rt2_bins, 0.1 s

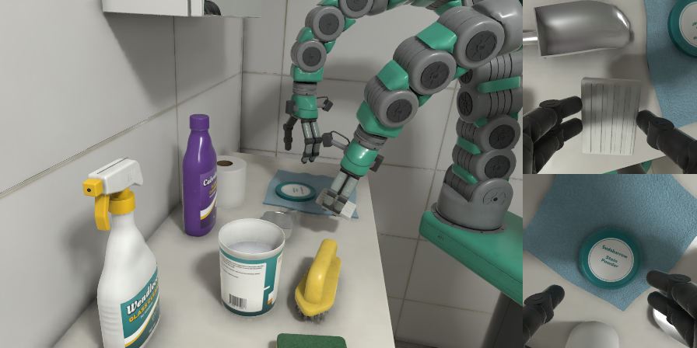R 477 -411 123, 0 0 -100, -9 100 0, 78, tips 0 -52 146, 12 42 146, -12 44 147. L 494 -198 90, 13 -29 -95, -74 -67 10, 49, tips 0 33 145, 12 -33 147, -12 -33 147. Camera 936 410 442, -37 -85 -38, -92 38 5

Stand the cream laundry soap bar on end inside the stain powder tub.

0 128 128 128 128 128 128 133 128 131 128 128 125 128 128 125 128 132 131 133 113 119 124 185 128 128 128 128 128 128 128 128 128
